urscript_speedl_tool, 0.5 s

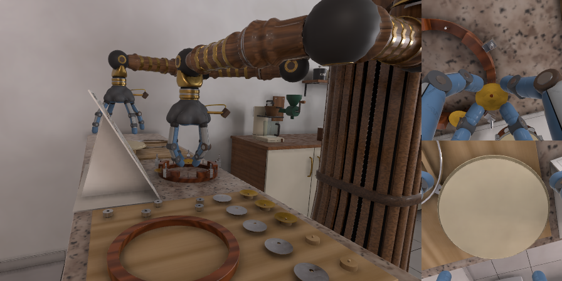R -390 129 1075, 0 100 0, -65 0 -76, 195, tips 0 -110 179, 109 0 179, 0 109 179, -109 0 179. L -62 178 736, 0 100 0, 77 0 -64, 39, tips 0 29 178, 29 0 178, -1 -30 179, -30 0 178. Base. Camera 1121, 1 16 99, 100 -3 0

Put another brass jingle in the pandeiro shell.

speedl(in_tool([0.000, 0.000, 0.000, 0.00, 0.00, 0.00]), a=5) # right
rq_move(0) # right
set_thumb([0.000, 0.000, 0.000]) # right
set_index([0.000, 0.000, 0.000]) # right
set_middle([0.000, 0.000, 0.000]) # right
set_ring([0.000, 0.000, 0.000]) # right
speedl(in_tool([0.000, 0.000, 0.059, 0.00, 0.00, 0.00]), a=5) # left
rq_move(223) # left
set_thumb([0.000, 0.000, 0.000]) # left
set_index([0.000, 0.000, 0.000]) # left
set_middle([0.000, 0.000, 0.000]) # left
set_ring([0.000, 0.000, 0.000]) # left
set_base([0.000, 0.000, 0.000])
